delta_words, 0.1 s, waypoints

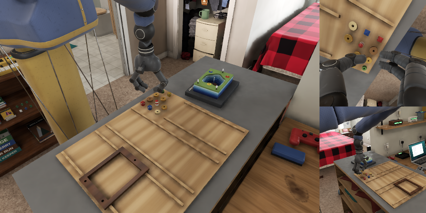R -62 514 751, 1 100 1, -94 1 35, 30, tips 0 -27 158, 15 26 160, -15 26 160. Camera 1438, -2 63 78, 100 4 0

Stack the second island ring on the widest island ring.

R left 2 down 14 near 1 tipaway 0t500500500i500499500m500499500
